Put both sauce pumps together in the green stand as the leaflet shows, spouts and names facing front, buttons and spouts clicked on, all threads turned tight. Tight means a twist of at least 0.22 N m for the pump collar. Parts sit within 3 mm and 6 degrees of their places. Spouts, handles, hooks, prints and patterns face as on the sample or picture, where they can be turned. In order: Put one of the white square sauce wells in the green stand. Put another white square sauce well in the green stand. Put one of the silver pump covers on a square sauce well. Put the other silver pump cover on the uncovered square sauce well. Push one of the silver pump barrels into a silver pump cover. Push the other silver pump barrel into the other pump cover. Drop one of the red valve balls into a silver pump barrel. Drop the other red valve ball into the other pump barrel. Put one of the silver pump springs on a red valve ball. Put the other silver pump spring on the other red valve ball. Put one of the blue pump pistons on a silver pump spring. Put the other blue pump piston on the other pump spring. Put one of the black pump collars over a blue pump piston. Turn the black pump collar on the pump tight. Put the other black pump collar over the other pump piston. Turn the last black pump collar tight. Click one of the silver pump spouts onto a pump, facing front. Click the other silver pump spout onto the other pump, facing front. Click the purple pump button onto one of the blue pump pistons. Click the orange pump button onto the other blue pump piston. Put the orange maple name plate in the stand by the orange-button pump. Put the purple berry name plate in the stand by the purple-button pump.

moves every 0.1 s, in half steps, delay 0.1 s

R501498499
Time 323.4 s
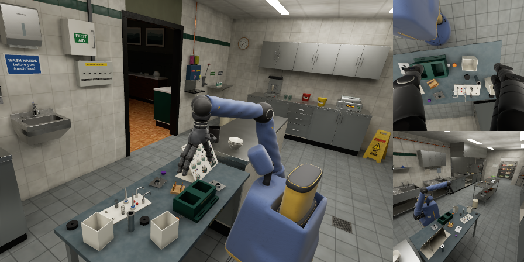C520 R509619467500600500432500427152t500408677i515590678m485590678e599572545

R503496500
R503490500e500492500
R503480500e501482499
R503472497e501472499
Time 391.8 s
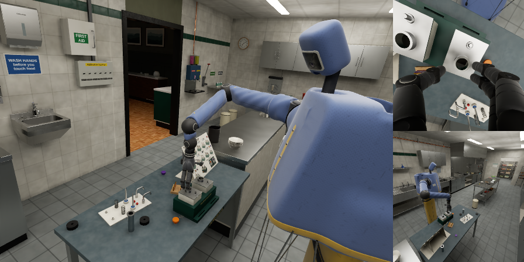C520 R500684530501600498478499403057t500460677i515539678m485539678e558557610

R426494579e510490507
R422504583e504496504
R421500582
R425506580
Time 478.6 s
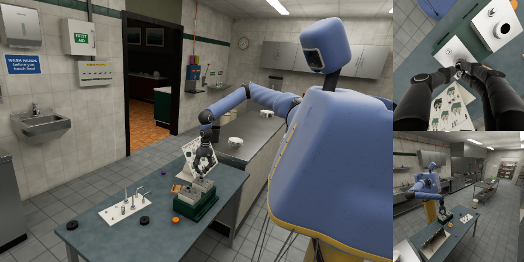C520 R524679557501600499403500478008t500484676i515513677m485516678e596552626

hold
R501498499
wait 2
R504500493514500505500
R507504490527500508500e447496484
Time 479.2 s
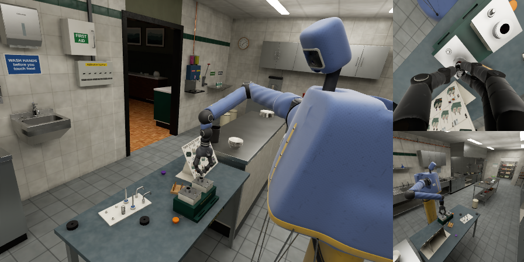C520 R524679557500600500403500478008t500484676i515513677m485516678e596552626

R506506484533498508500e424492477
R505504483530500506500
R502502486520500505500
R504504493
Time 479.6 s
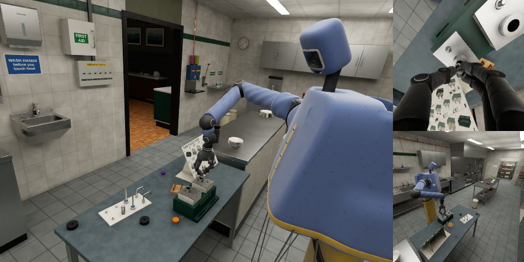C520 R524680555495598521403500477008t500484676i515513677m485516678e578551620

R504502498
R504500496
R501500493
R500500492
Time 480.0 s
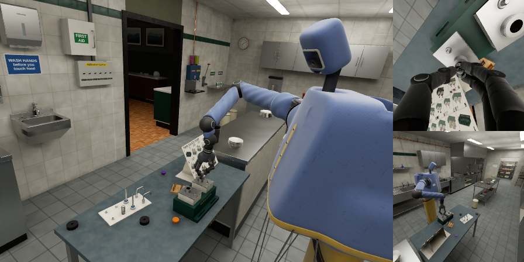C520 R525681555494597522403499477008t500484676i515513677m485516678e578551620

R501500493
R503502494
R501502499491500498500
R499502504484500497500
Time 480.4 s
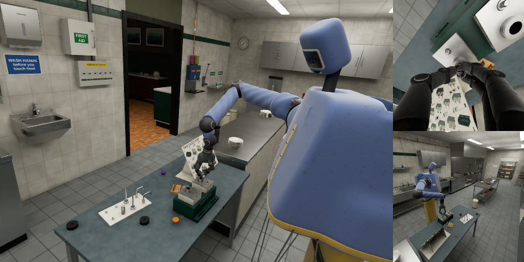C520 R525681554494597522403500477008t500484676i515513677m485516678e577552619

R501502511480500495500
R501504511477500496500
R498506511474500496500
R498506511477500496500
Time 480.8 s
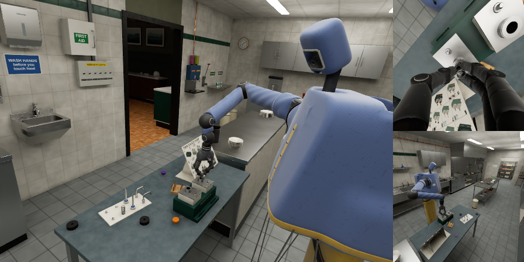C520 R524682556498600507403500477008t500485676i515513677m485516678e588553624

R499506507484500497500
R500504500
hold
hold
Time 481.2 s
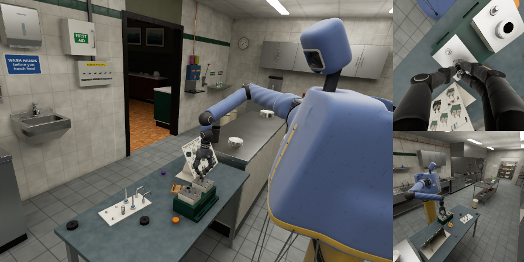C520 R524682557500600498403499477008t500485676i515514677m485516678e596554626

R503494497
R503484497
R501480496
R501482496
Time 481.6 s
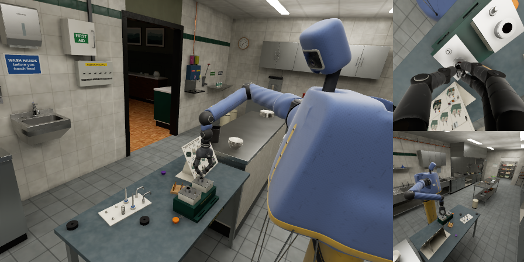C520 R524680558500600498403499477008t500484676i515514677m485516678e597554626

R501488496
Re504492501
hold
hold
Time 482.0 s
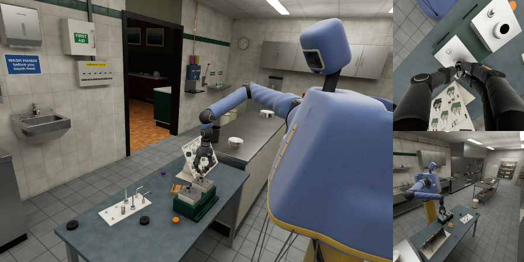C520 R524679557500600498403499477008t500484676i515514677m485516678e597552626

R502500491516500503500
R505502486530500506500t500513494i500495498
R503504479534498507500
R502506480529500507500
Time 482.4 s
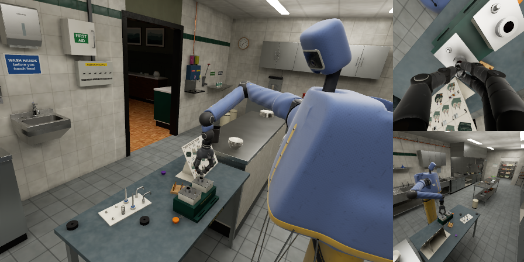C520 R524679556497599511403500477008t500485676i515514677m485516678e590551624

R504506487519500506500
R505504494
R506502497503500500500
R504500496
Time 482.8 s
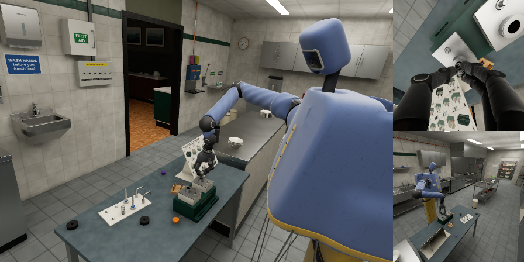C520 R524681555494597521403499477008t500485676i515514677m485516678e578552620

R501500493
R500500492
R500500492
R503500494499500499500
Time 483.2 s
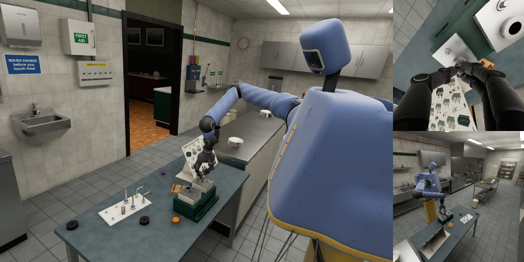C520 R524681554494597522403500477008t500485676i515514677m485517678e576552619

R501502499491500498500
R500502506484500497500
R501502511480500495500
R501504511477500496500
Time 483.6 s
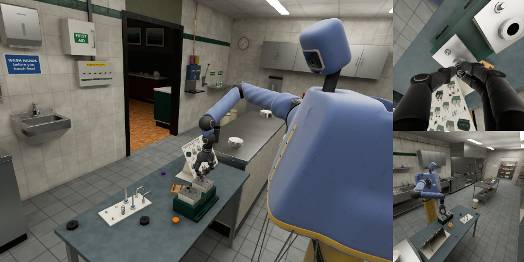C520 R524681555496599515403500477008t500485676i515514677m485517678e581552621

R498506511476500494500
R498506511477500496500
R499504507484500497500e543502512
hold
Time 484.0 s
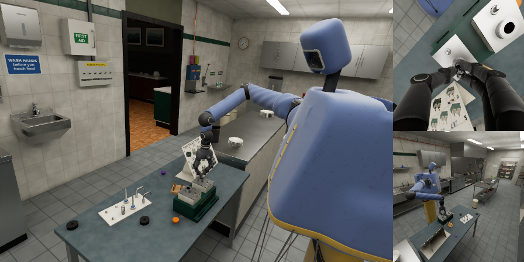C520 R524682557500600500403500477008t500485676i515514677m485517678e594554625

hold
hold
R503494497
R501484499
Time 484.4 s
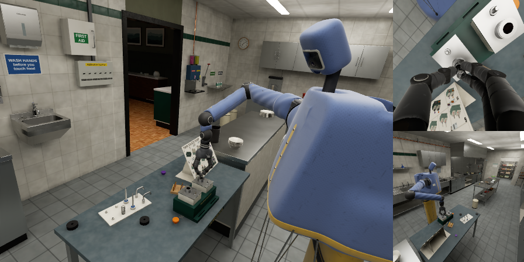C520 R523682557500600498403500477008t500485676i515514677m485517678e596553626

R500480497
R501482496
R501488496
hold
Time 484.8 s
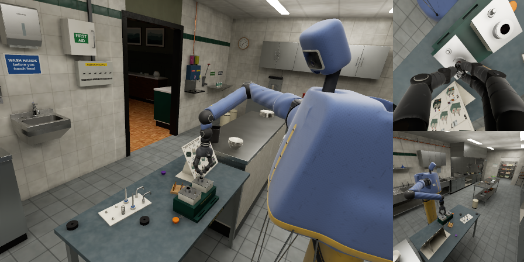C520 R524679557500600498403500477008t500485676i515514677m485517678e596552626

hold
hold
R507500493516500503500
R512502487529500507500
R512504481533498508500
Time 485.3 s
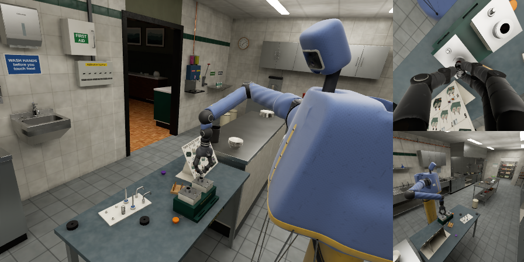C520 R524679557499600502403500477008t500485676i515514677m485517678e594552625

R506506481529498507500
R504506487520500505500
R504504493
R504502496i500494499m500485494
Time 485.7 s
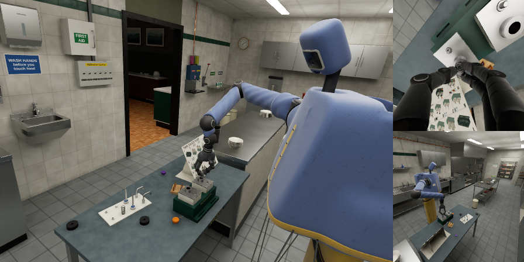C520 R525681555494598521403499476008t500485676i515514677m485517678e579552621

R504500496
R503500494
R502500491
R501500490
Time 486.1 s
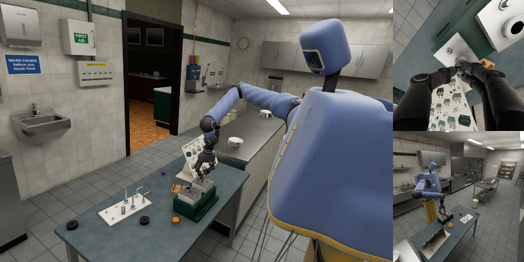C520 R525681555494597522403500476008t500485676i515514678m485517678e578552620

R501502493499500499500
R500502500491500498500
R500502506484500497500e561504522
R501502511480500495500
